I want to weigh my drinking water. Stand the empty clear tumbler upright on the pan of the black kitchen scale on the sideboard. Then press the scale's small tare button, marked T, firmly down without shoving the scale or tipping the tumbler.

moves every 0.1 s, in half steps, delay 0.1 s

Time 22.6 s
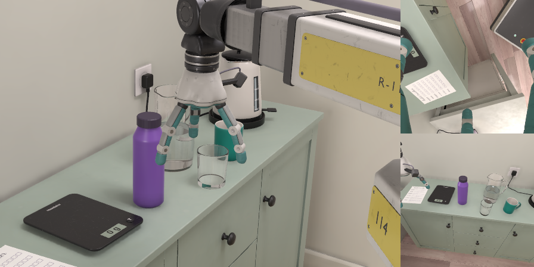C521 R501614525500600500512500401142t500418647i571541647m429541647e514552504

hold
R502500509t500504500i497498500m503498500
R502500523t500507500i494497500m506497500
R502500546500502500500t500510500i492495500m508495500
R505500566500504500500t500510500i491495500m509495500
R507500585500504500500t500509500i491495500m509495500
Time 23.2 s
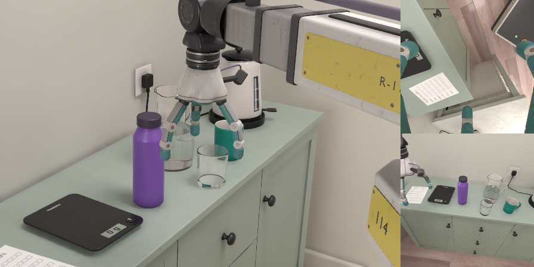C521 R501614531500600500511500401130t500427647i563536647m437536647e514552508

R509500601500504500500t500506500i491495500m509495500
R508500610500504500500t500505500i497498500m503498500
R508500614500504500500t500505500i497498500m503498500
R510500613502504499500t500499500i495497500m505497500
R510500613502506499500t500511501i478487499m522487499
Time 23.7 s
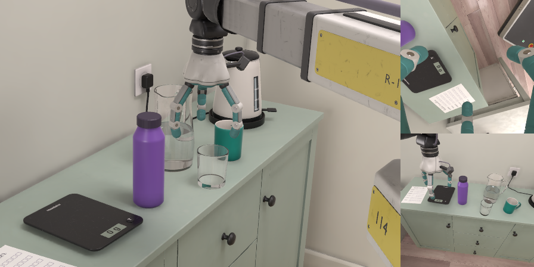C521 R504614557499600499507499400109t500438647i554531647m446531647e515552532

R509500611t500499500i499500500m501500500
R509500611500504500500t500501499
R509500611500504500500t500500499i508505500m492505500
R510500613500506500500t500500499i504502499m496502499
R509500611502506499500
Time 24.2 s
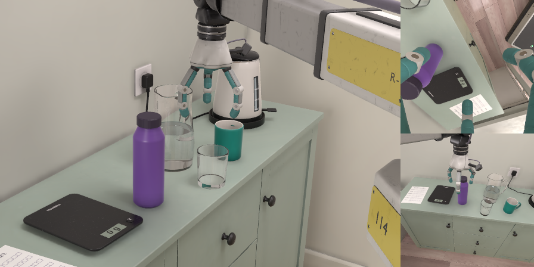C521 R507614586500600499503499400102t500441647i551530647m449530647e515552560

R509500611502506499500t500499500
R509500611
R509500611501504502500
R509500601501504502500
R508500587500504500500
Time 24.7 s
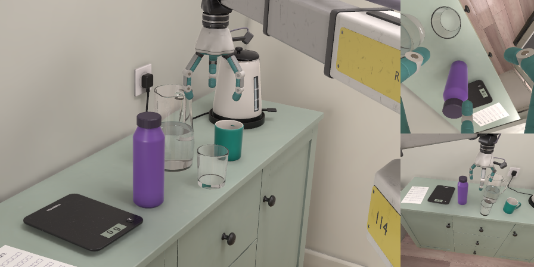C521 R510614614500600500499500400104t500440647i552530647m448530647e516552587

R505500566
R506500548502502499500
R502500526
hold
R498500501
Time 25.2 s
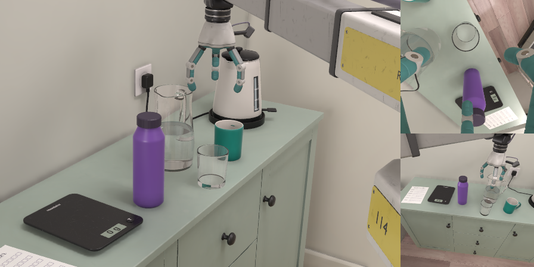C521 R511614628500600500497500400104t500440647i552530647m448530647e517552603

hold
hold
R500504500
R500514500e501514502
R500528500e501528502
R500542500e501540502
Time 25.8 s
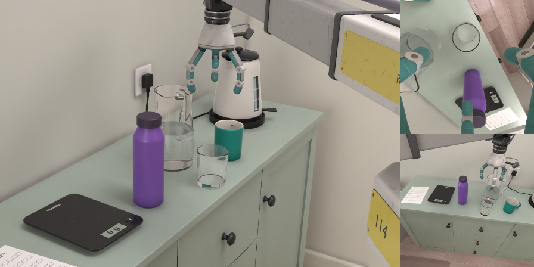C521 R511616628500600500497500400104t500440647i552530647m448530647e517554603

R500554500e500546500
R500562500e500548500
R500560500e500548500
R499560498e500548500
R499560498e500548500
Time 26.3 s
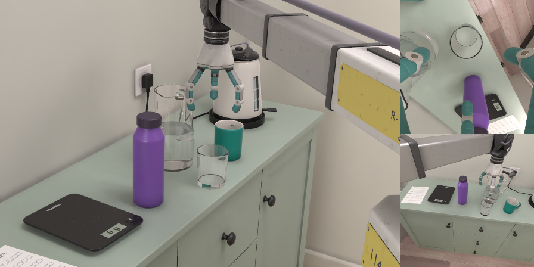C521 R511628628500600500497500400104t500440647i552530647m448530647e517565603

R500562500e500548500
R500560500e501548502
R500558500e501548502
R500560500e501548502
R500558500e501548502
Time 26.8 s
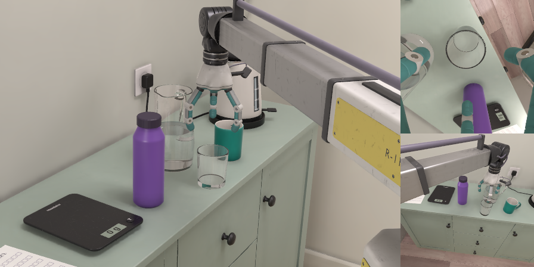C521 R511640628500600500497500400104t500440647i552530647m448530647e517578603

R500552500e501548502
R500540500e500540500
hold
hold
hold
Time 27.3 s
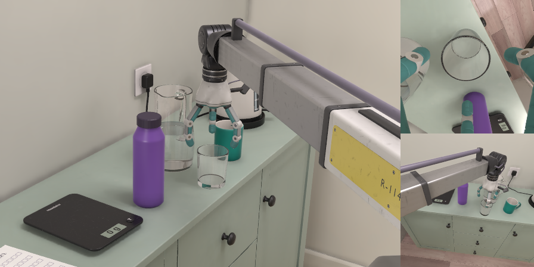C521 R511649628500600500497500400104t500440647i552530647m448530647e517588603

R502502499
R500516500e502516499
R500532500e500532500
R500548500e500544500
R499556498e500548500
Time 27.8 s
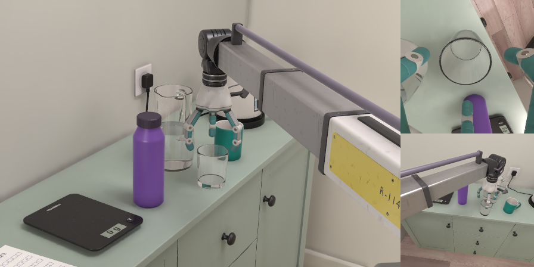C521 R511653628500600500497500400104t500440647i552530647m448530647e517591603

R500556500e500548500
R500548500e501548502
R500532500e501532502
hold
hold
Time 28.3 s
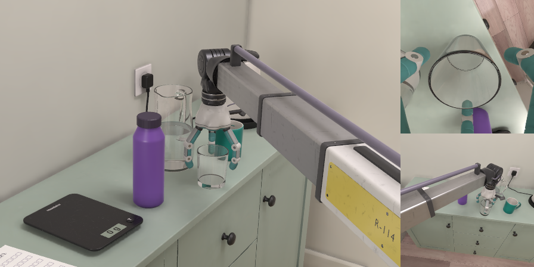C521 R511664628500600500497500400104t500440647i552530647m448530647e517602603

hold
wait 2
R503500500t500505500i497498500m503498500
Rt500508500i494496500m506496500
R504500502t500511500i491495500m509495500
R505500504t500509500i490494500m510494500
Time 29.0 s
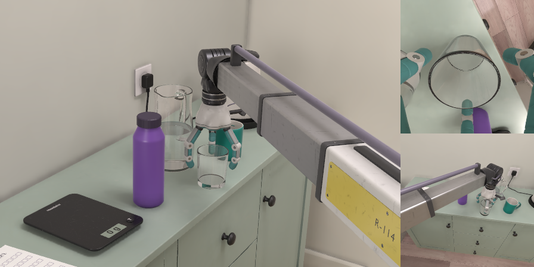C521 R511664628500600500497500400097t500444647i549528646m451528646e517602603

R505500504t500506500i490494500m510494500
R504500502t500504500i490494500m510494500
R503500500t500506500i496498500m504498500
Rt500500499m501500500
Rt500508499i491495498m510494498
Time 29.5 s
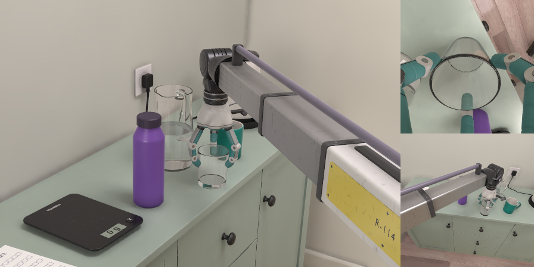C521 R512664628500600500497500400073t500453647i537521647m462522647e518602604

Rt500515497i480489494m520488494
Rt500522496i474485491m527484491
hold
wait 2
R500494500
R500482500e501482502
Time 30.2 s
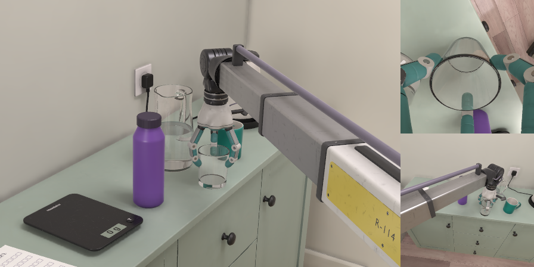C521 R512664628500600500497500400070t500455646i536521646m463521646e518602604

R500464500e501466502
R500454500e501456502
R500454500e501458502
R500470500e500472500
hold
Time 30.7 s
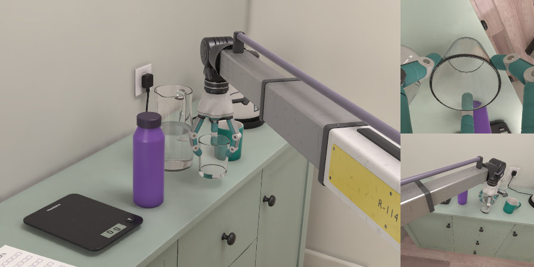C521 R512656628500600500497500400070t500455646i536521646m463521646e518594604

hold
hold
hold
R498498484
R495498466
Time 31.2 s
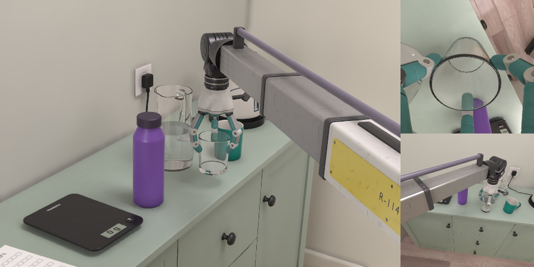C521 R512654628500600500497500400070t500455646i536521646m463521646e518593604

R488498441
R483500425
R477500407
R474498396
R466498393
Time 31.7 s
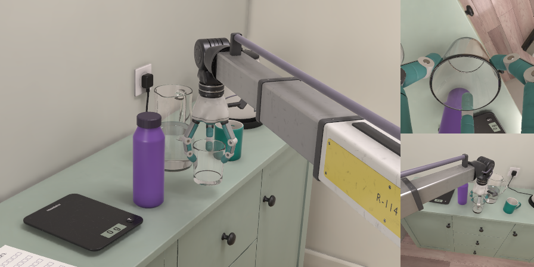C521 R508654611500600500497500400070t500455646i536521646m463521646e516593589

R462500393
R454500397
R450500397
R442498401
R438500404
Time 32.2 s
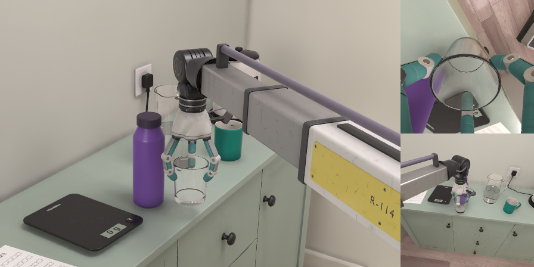C521 R497654584500600501497501400070t500455646i536521646m463521646e507593563

R427500417
R414500430
R401500449
R395500467
R390500488
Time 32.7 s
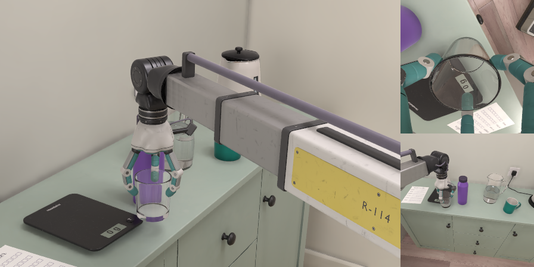C521 R475654566501600500497500400070t500455646i536521646m463521646e490593545

R387500503
R388500514i476485492m525484492
R392500519
R404500522
R418500522
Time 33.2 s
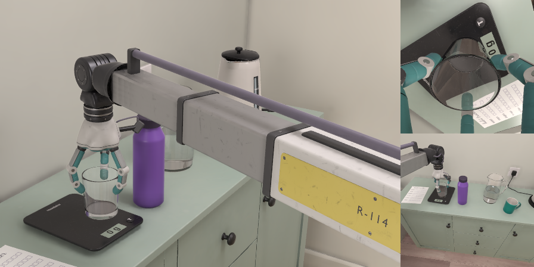C521 R447654569501600500497500400070t500455646i536521646m463521646e465593548

R443500518
R463500511
R481500504
hold
hold
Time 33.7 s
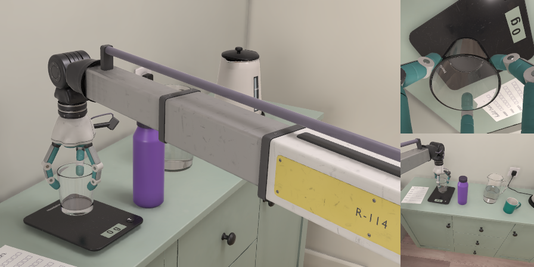C521 R436654572500600500497500400070t500455646i536521646m463521646e451593553

hold
hold
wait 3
R502504499
R502514499e503516500
R500526500e501528502
